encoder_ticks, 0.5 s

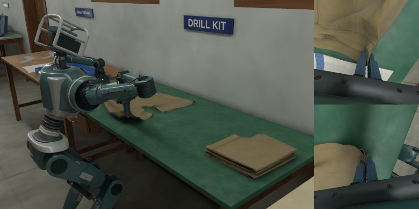R joints 113 59 -104 142 -79 84 -29, 282 -192 868, 2 0 -100, -93 -36 -2, 4. L joints 113 62 -110 129 98 -85 -25, 349 237 856, 0 1 -100, -100 -2 0, 6. Torso joints 262. Base. Camera -539 -1602 1519, 55 76 -35, 80 -60 -4
3329,2720,868,3668,1144,3007,1713,4,3329,2758,800,3512,3165,1086,1769,6,262,0,0,2048

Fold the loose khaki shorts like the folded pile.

3387,2699,919,3618,1202,3050,1753,2,3349,2750,823,3488,3188,1063,1742,7,263,0,0,2048
